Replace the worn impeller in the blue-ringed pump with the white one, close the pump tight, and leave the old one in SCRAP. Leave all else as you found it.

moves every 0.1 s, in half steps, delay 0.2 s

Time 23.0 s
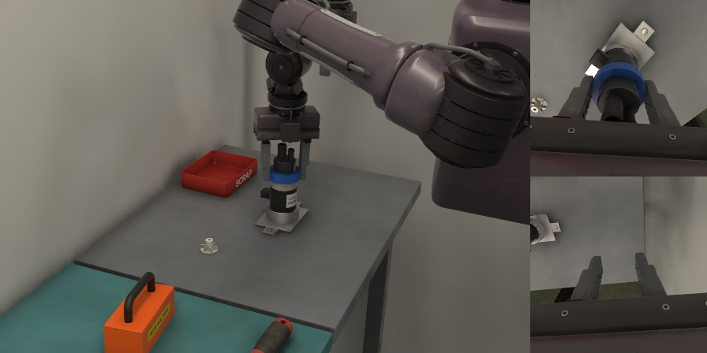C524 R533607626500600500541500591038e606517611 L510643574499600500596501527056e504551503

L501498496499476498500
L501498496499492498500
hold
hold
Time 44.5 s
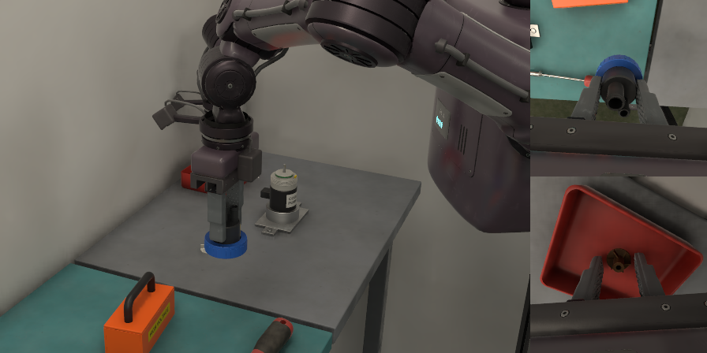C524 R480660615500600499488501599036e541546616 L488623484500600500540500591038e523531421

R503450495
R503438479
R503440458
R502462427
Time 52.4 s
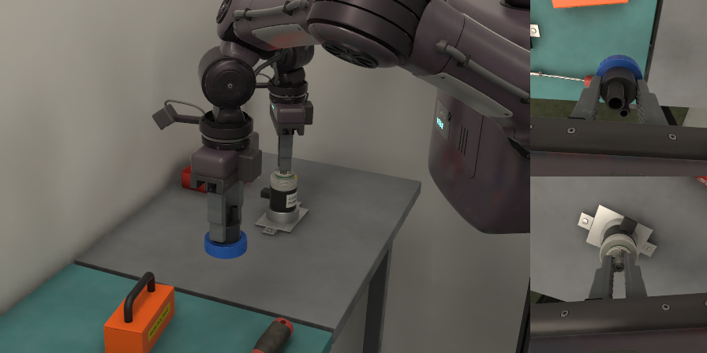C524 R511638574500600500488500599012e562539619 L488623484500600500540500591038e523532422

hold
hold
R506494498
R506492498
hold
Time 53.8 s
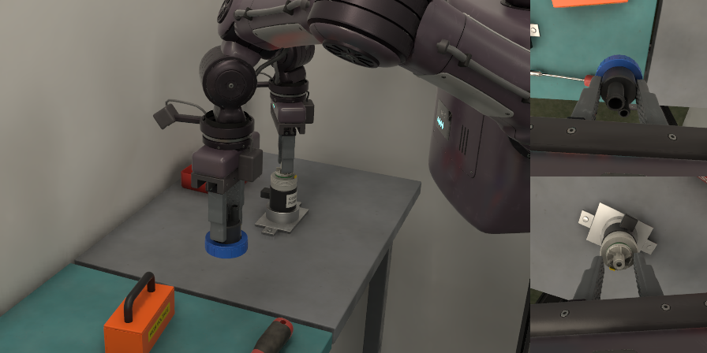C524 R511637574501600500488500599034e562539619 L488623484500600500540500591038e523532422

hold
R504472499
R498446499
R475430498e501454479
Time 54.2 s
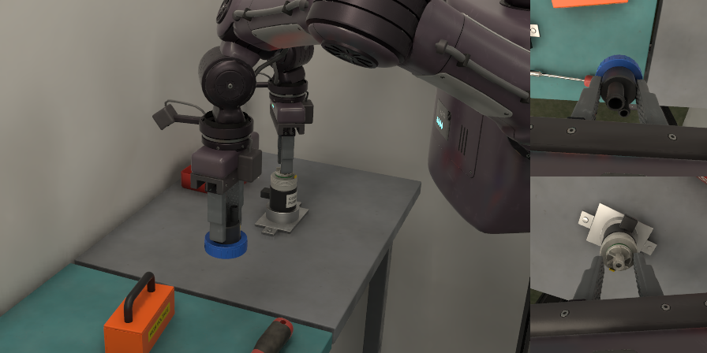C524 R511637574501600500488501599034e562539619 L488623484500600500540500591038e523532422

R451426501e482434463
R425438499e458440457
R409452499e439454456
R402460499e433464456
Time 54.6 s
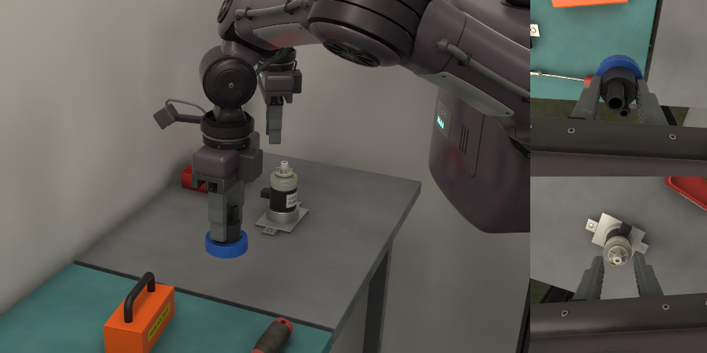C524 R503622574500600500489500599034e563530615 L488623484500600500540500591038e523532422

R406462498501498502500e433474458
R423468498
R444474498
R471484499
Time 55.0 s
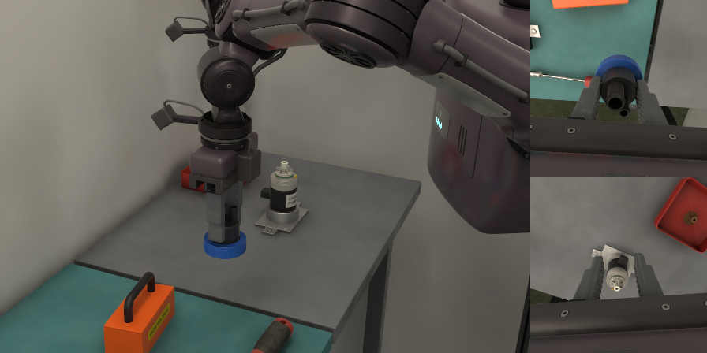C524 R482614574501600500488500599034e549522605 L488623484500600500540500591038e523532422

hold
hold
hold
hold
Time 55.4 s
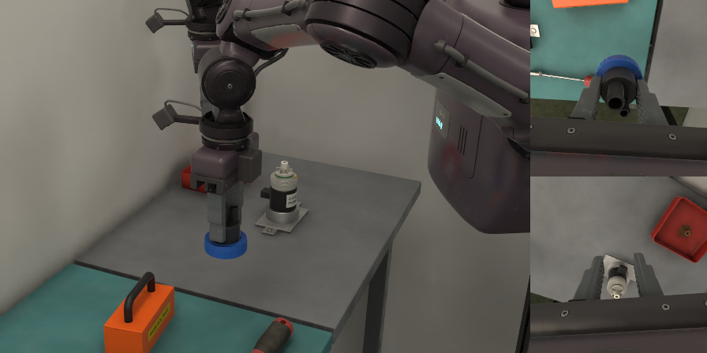C524 R476611574500600500488500599034e544519601 L488623484500600500540500591038e523532422

hold
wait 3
B500500497
B500500487
R502500499 B500500473
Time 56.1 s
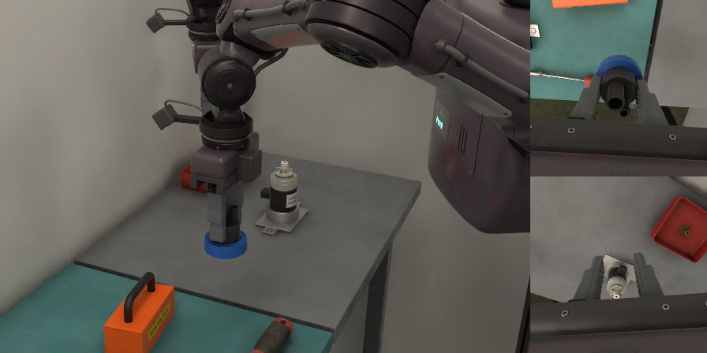C524 R476611574500600500488500599034e544519601 L488623484500600500540500591038e523532422

B500500459
B500500448
B500500439
B500500432
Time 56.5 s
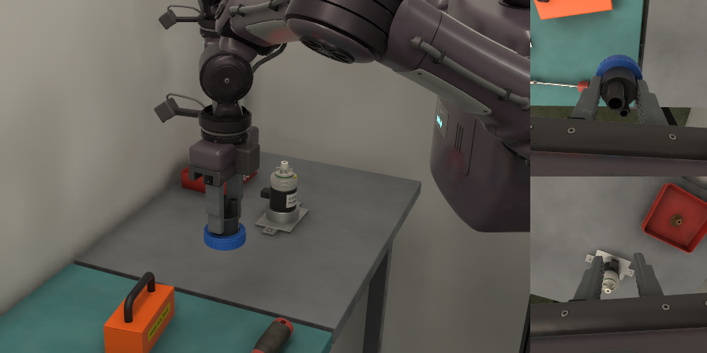C524 R482611583500600500495500600034e552520605 L487623492500600500547500588038e518532427

B500500428
B500500427
B500500429
B500500434
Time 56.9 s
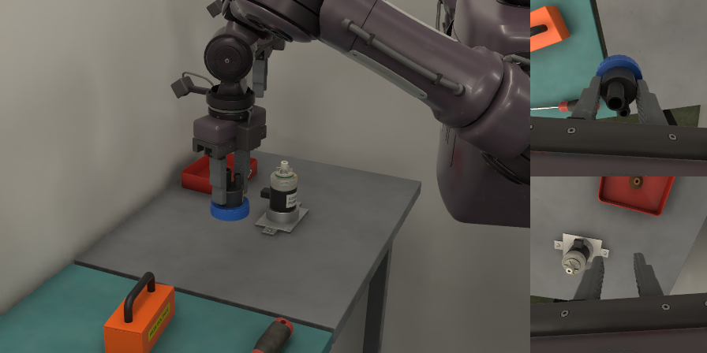C524 R499612602500600500513500599034e575520611 L488623512500600500562500579038e505531445

B500500442
B500500451
B500500462
B500500476
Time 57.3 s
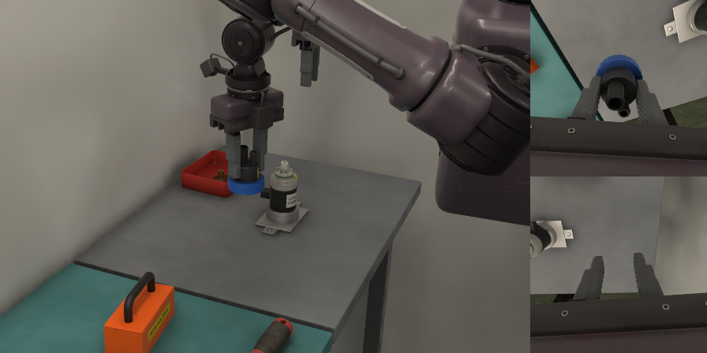C524 R526611622500600500535500594034e598520614 L495623537500600500578500562038e497531465

B500500490
hold
hold
B500500500
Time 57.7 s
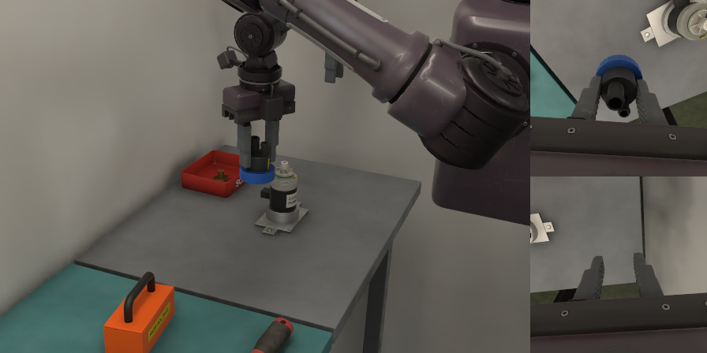C524 R536611627500600500543500590034e608520613 L498623545500600500583500556038e494532473

hold
hold
L509498512
L516498529
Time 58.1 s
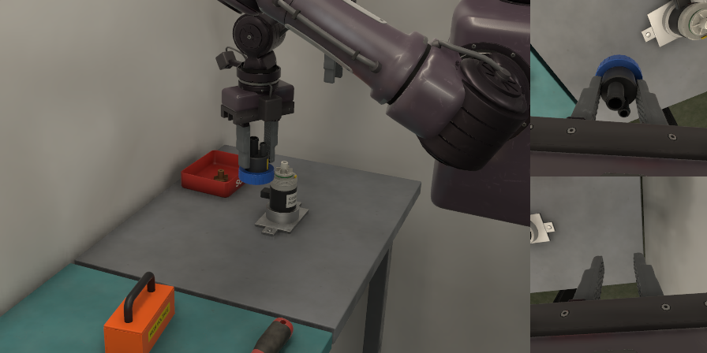C524 R536611627500600500542500591034e608520613 L498623544500600500583500556038e494532473

L524500552
L531500570500498500500
L537500579
L538500581e546510579
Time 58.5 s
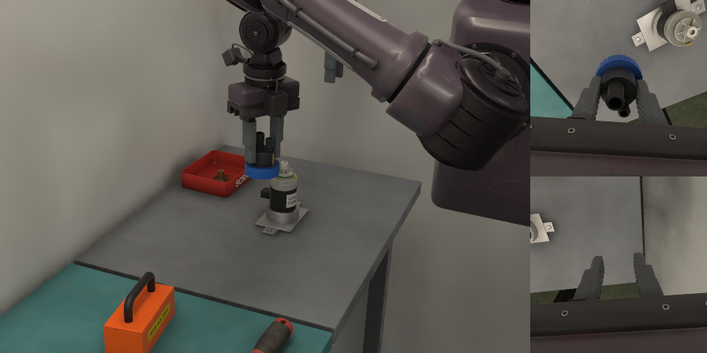C524 R536611627500600500543500591034e608520613 L501623551500600500583500556038e496532480

L533508570e545512571
L527516555502498501500
L517526533
L507534511
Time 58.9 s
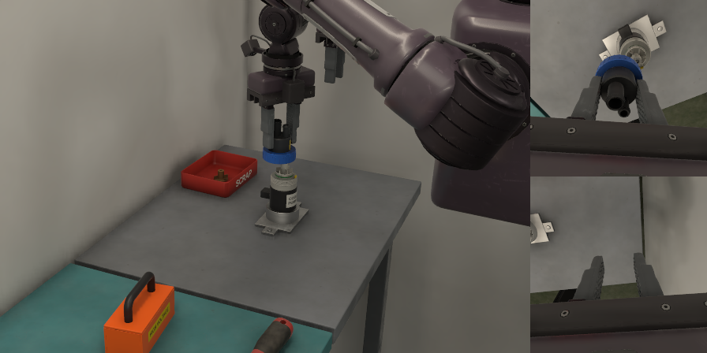C524 R536612627500600500543500591034e608520613 L508624569500600499583501556038e505535496

L502524499
L501508496
hold
hold
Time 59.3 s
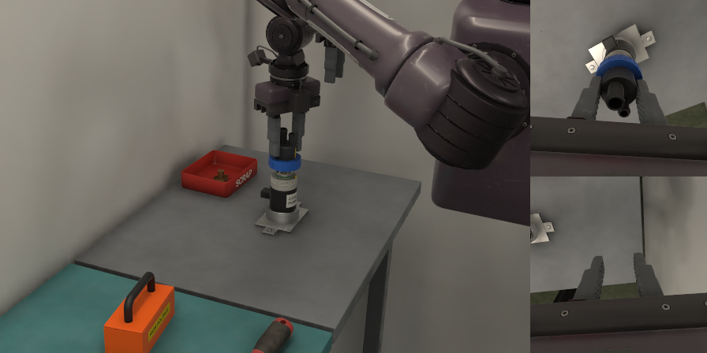C524 R536611627500600500542500591034e608520613 L511630574500600500582500557038e507539501

hold
hold
hold
L501506498
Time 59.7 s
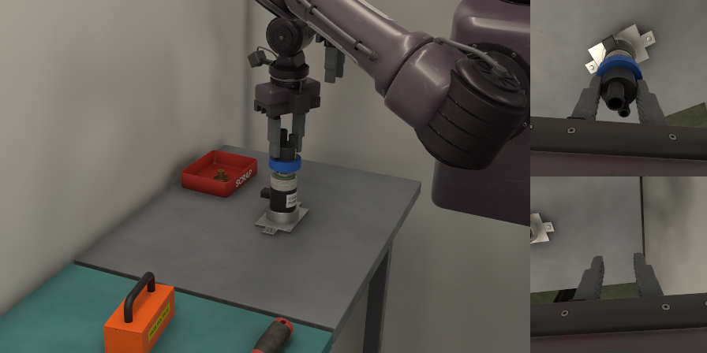C524 R536611627500600500542500591034e608520613 L511630574499600500582500557038e507539501

L501514498
L501520498
L501520498
L501520496
L501516496
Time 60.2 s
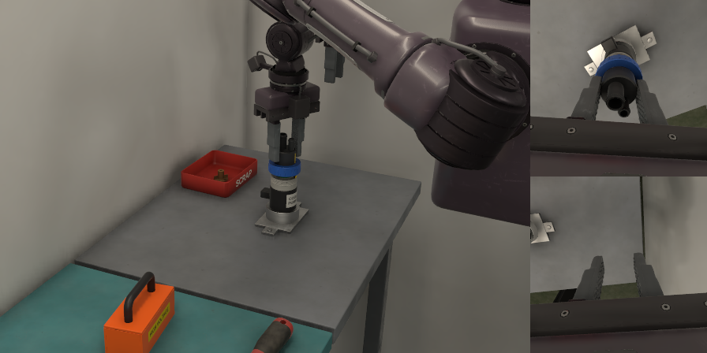C524 R536611627500600500542500591034e608520613 L511633574499600500582500557038e507541502

L501514498
L501512498
L501506498
hold
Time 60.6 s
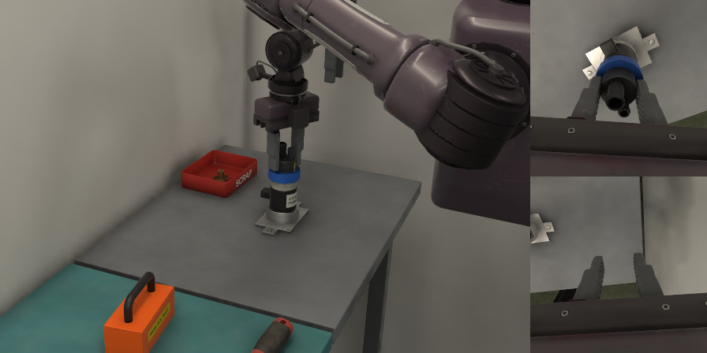C524 R536611627500600500542500591034e608520613 L510637574499600500582500557038e506543503

hold
L501504496500500500532
L501502496
hold
hold
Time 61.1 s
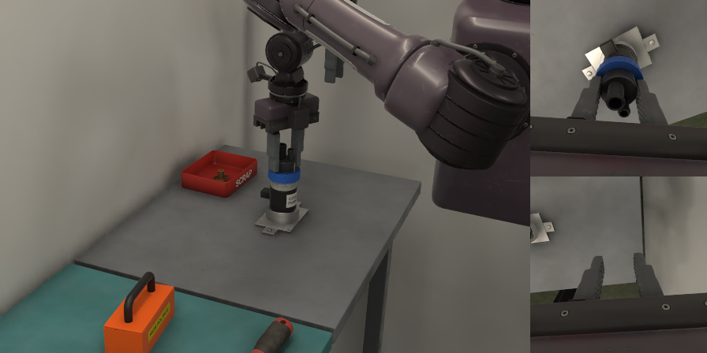C524 R536611627500600500542500591034e608520613 L510637574500600500582500557038e506544503

hold
hold
hold
L504498499
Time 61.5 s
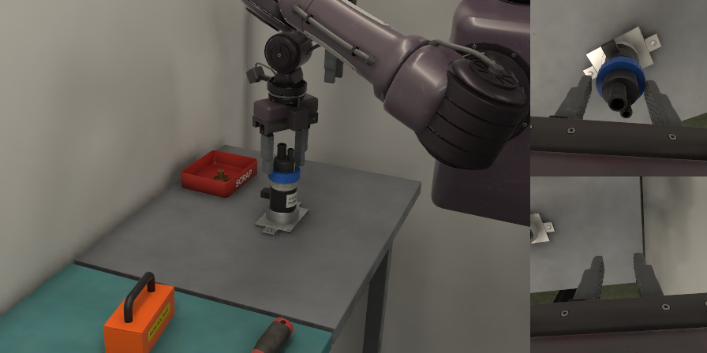C524 R536611627500600500542500591034e608520613 L510638574499600500582501557068e506544503

hold
hold
hold
L499506496
L501516498500500500460
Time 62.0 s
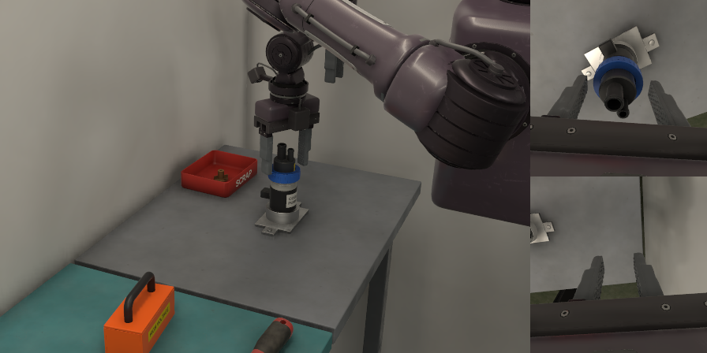C524 R536611627500600500543500591034e608520613 L511638574499600500582501557070e506544503

L501520498500500500460
L501518498500500500460
L501510498
L501502496500500500460
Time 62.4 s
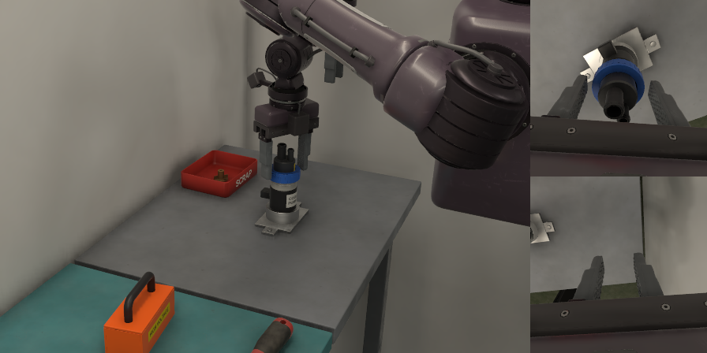C524 R536611627500600500542500591034e608520613 L511641574500600500582501557070e506546503

L501500498500502500490
L501500498500502500490
L501500498502500499490
hold
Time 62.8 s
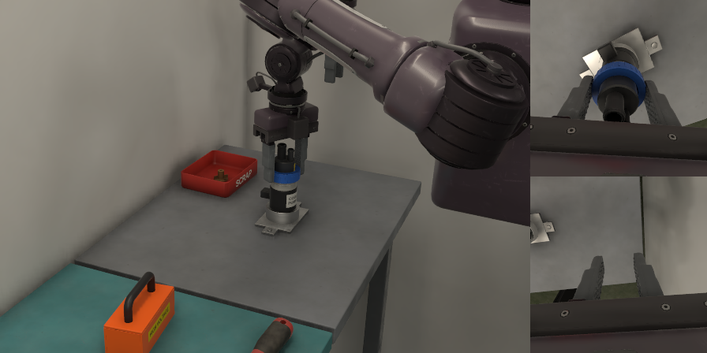C524 R536611627500600500542500591034e608520613 L510642574499600499582501557057e506546504

hold
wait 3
L501500498500546500500e512484505
L501500498502592499500
L501500498501610498500
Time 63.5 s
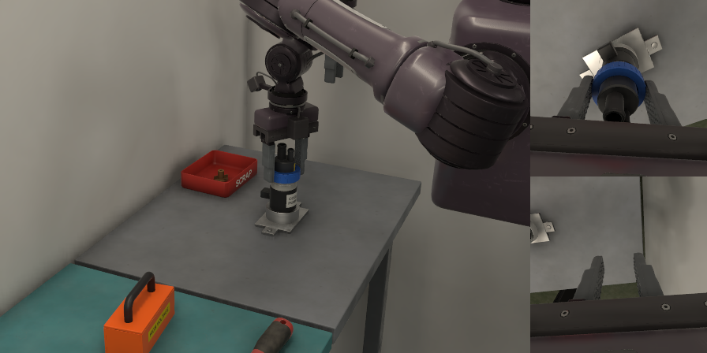C524 R536611627500600500542500591034e608520613 L510642574499600499582501557057e506546504

L501500498499610498500
L501500498500610500500e507496504
L501500498500610500500e496510501
L501500498499610498500e498508501
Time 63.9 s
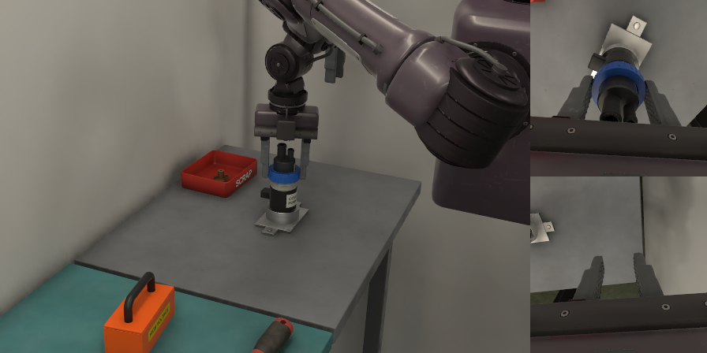C524 R536611627500600500542500591034e608519613 L510642574499600500599501485057e509540505

L501500498499610498500e503502503
L501500498499610498500e503504505
L501500498499610498500e501506504
L501500498500610500500e501506504
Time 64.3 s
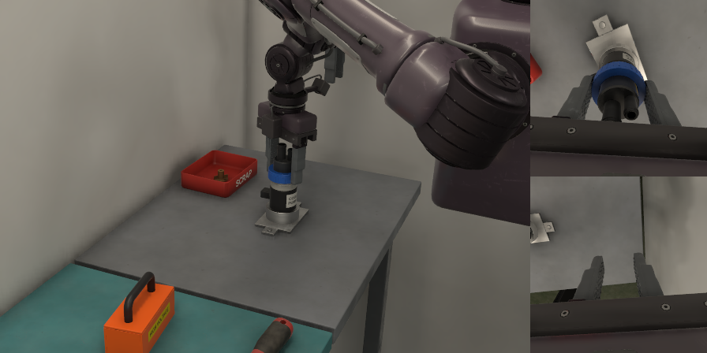C524 R536611627500600500542500591034e608519613 L511642574499600500555501416057e509541504

L501500498500610500500e503504503
L501500498500610500500e501506504
L501500498500610500500e503504505
L501500498500610500500e505500505
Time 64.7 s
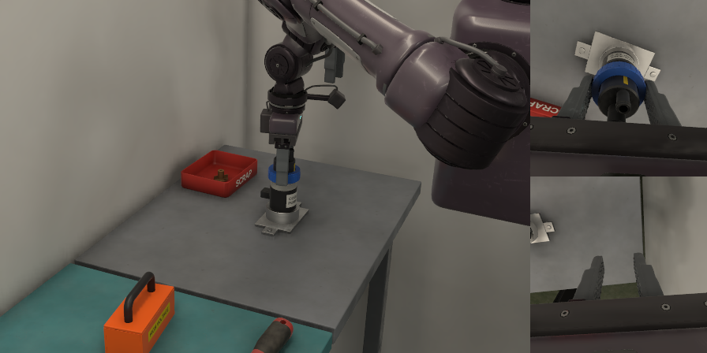C524 R536611627500600500542500591034e608520613 L511642574500600500475500403057e509541504

L501500498500610500500e503504505
L501500498500610500500e501506504
L501500498500610500500e503504505
L501500498500610500500e502508506
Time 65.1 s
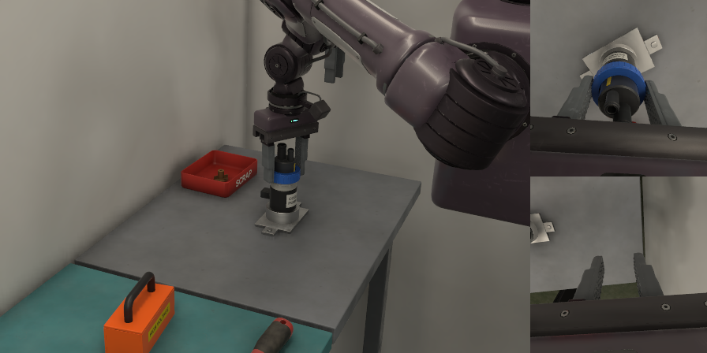C524 R536611627500600500542500591034e608519613 L511642574500600500411500454057e509540504

L501500498500610500500e503504505
L501500498500610500500e503504505
L501500498500610500500e503504505
L501500498500610500500e503504503
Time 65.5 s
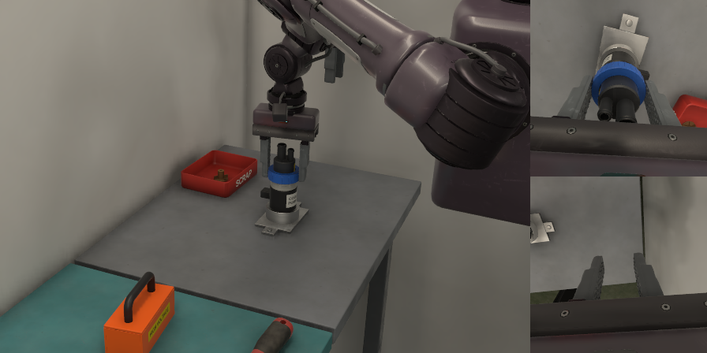C524 R536611627500600500542500591034e608519613 L510642574500600500406500535057e509541504

L501500498500606500510e505500505
L501500498500582500500
L501500498500550500500
L501498498500524500500
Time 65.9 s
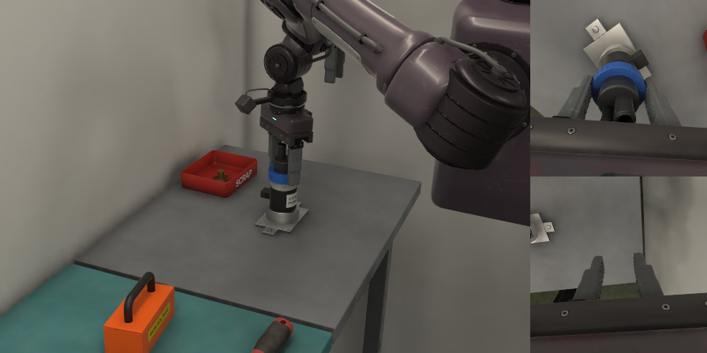C524 R536611627500600500542500591034e608519613 L510642574500600499461500592057e510540505

L501498496
hold
hold
hold
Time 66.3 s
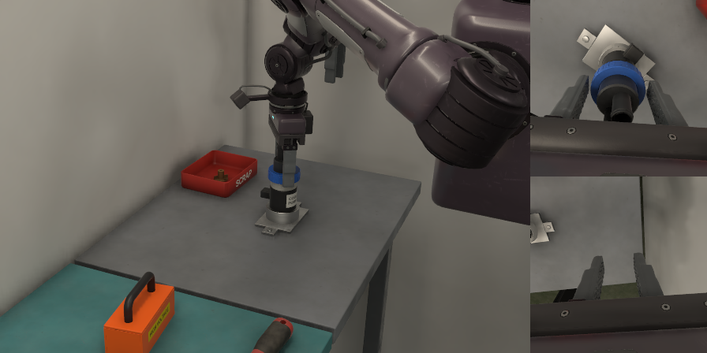C524 R536611627500600500543500591034e608519613 L511643574500600499485501599067e511539505

hold
L501498498500454500500
L501498498500408500500
L499500496500390500500
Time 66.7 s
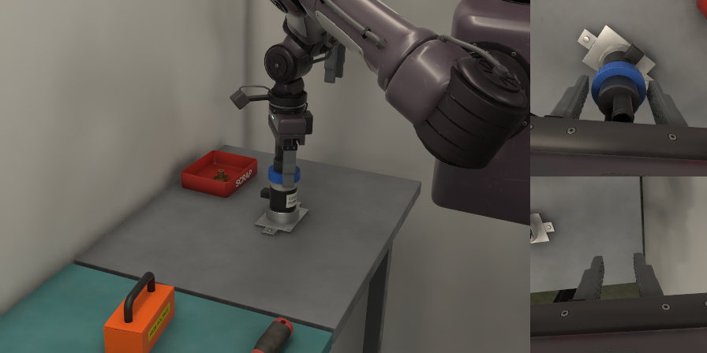C524 R536611627500600500542500591034e608519613 L511643574500600499480501598067e511539505

L499500496500390500500
L501498498500390500500
L503498497500390500500
L501498498500390500500
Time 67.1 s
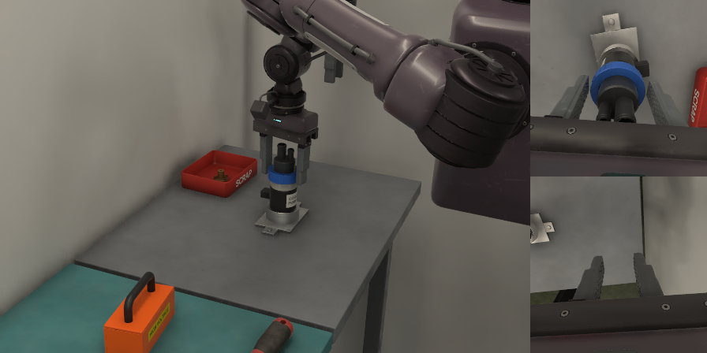C524 R536611627500600500542500591034e608519613 L510643574500600500415501552067e506545504

L501498496500392500500e494522502
L501500496500392500500e501504502
L501498498501390502500e503502503
L501498498501388502500e503504505
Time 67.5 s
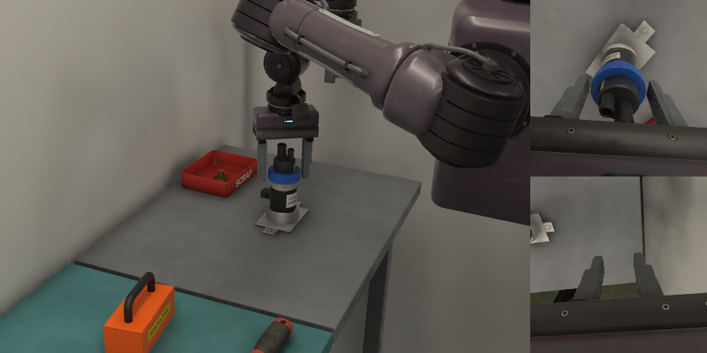C524 R536612627500600500542500591034e608519613 L510643574501600500404501472067e503551503

L503500495500390500500e506498507
L501498496500390500500
L501498498500390500500e503506505
L501500496499390498500e506500507
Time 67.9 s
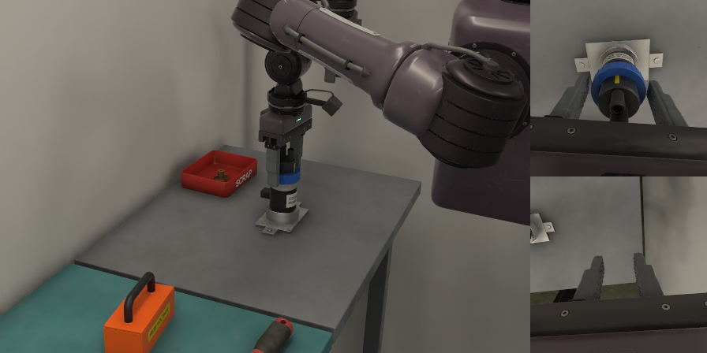C524 R536611627500600500542500591034e608519613 L511643574500600500456500410067e503551503

L501498496500390500500e506498507
L501498498500390500500e503502505
L501498498500390500500e506502507
L501498498500390500500e506502507
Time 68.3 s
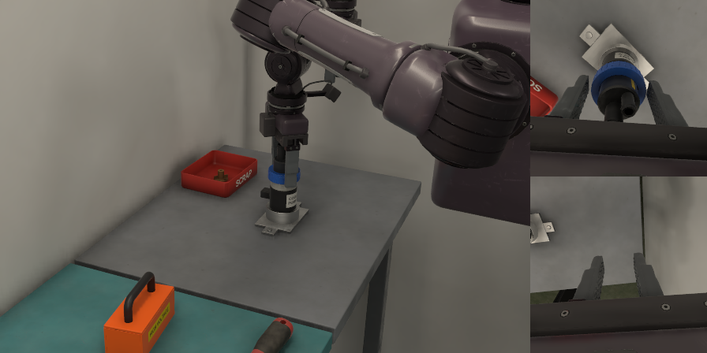C524 R536611627500600500542500591034e608519613 L510643574500600500538500407067e503551503

L501498496500390500500e503502505
L501498496500390500500e503502505
L501500496500390500500e503504505
L501500498500390500500e506502507
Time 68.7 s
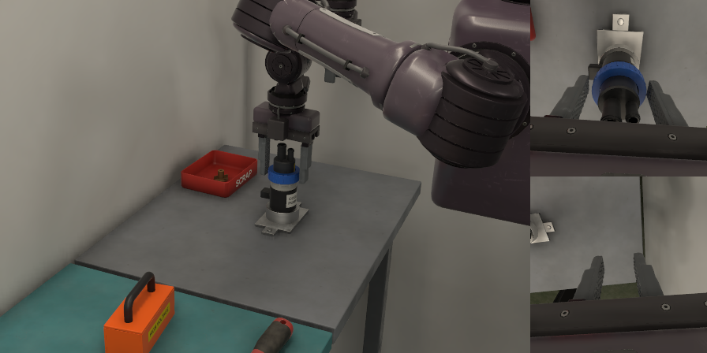C524 R536611627500600500542500591034e608519613 L510642574500600500594500466067e503551503

L501498498500396500460e503506505
L501498496500420500460
L501498496500448500460
L501498498500474500460
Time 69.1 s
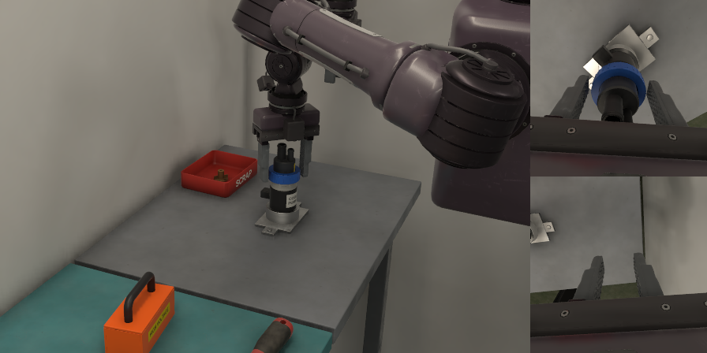C524 R536611627500600500542500591034e608519613 L510643574499600500593501536067e504551503

L501498498500494500490e505498505
L501498498500500500490e505494503
L501498498500500500490
hold
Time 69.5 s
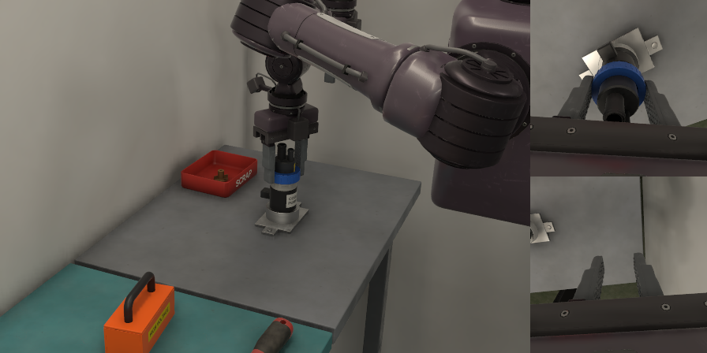C524 R536611627500600500542500591034e608519613 L511643574500600500582500557056e503553503

hold
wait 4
L501498498500546500500
L501498498500594500500
L501498498500610500500e516472506
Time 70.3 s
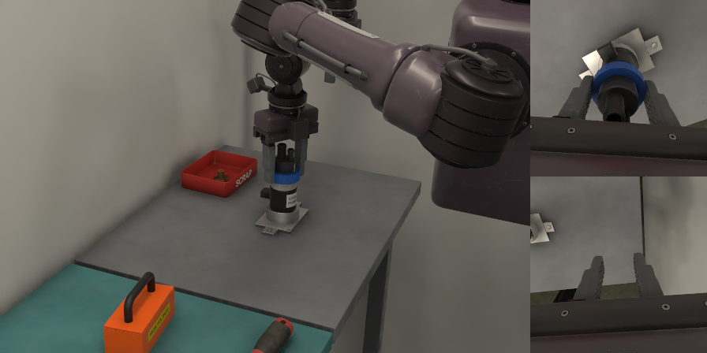C524 R536611627500600500542500591034e608519613 L511643574500600500584500554056e503552503

L501498498500610500500
L501498498502610499500e518468506
L501498498502610499500
L501498498500610500500
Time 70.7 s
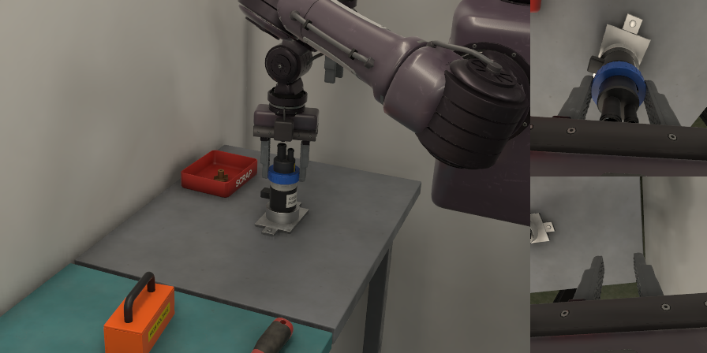C524 R536611627500600500542500591034e608520613 L510643574500600500597500474056e506547504

L501498498500610500500e514486505
L501498498502610499500e505498503
L501498498500610500500e499508502
L501498498500610500500e499508504
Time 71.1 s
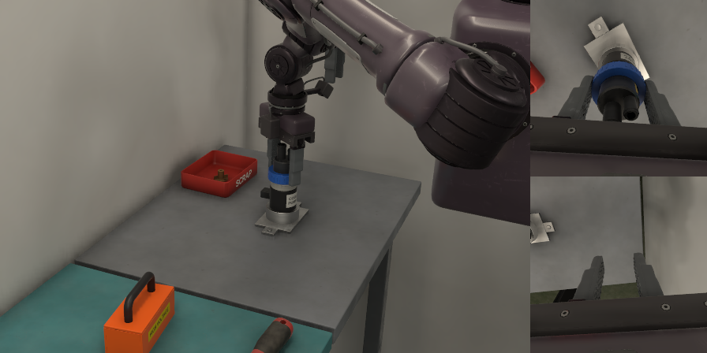C524 R536612627500600500542500591034e608519613 L510643574499600500546500411056e509541504

L501498498499610498500e502500501
L501498498499610498500e503502503
L501498498500610500500e503504503
L501498498499610498500e503504503
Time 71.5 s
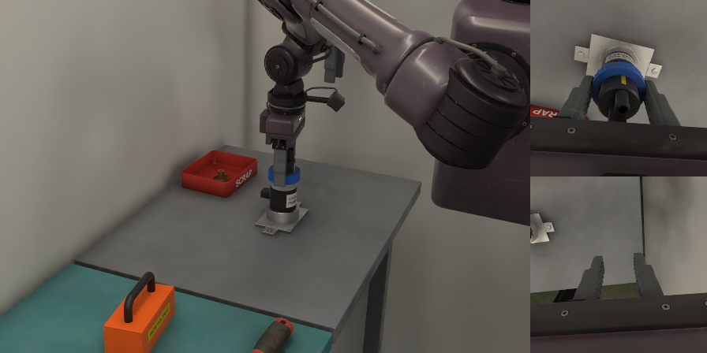C524 R536611627500600500542500591034e608519613 L510643574500600500465500406056e509541504

L501498498499610498500e501506504
L501498498500610500500e501504504
L501498498502610499500e503500503
L501498498500610500500e503502503
